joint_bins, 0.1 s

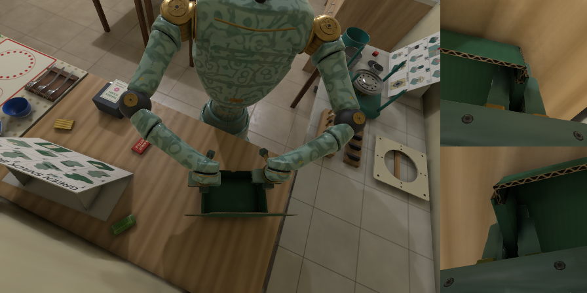R joints 80 25 -90 81 107 -98 86, 520 -127 791, -7 0 -100, -2 100 0, 9. L joints 81 24 -93 85 108 -97 93, 497 103 789, -9 0 -100, -2 100 0, 9. Torso joints 279. Base. Camera 746 -153 1587, -45 10 -89, -1 99 12

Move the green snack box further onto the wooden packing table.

129 121 128 110 145 117 122 17 128 122 128 112 147 118 120 17 128 128 128 128
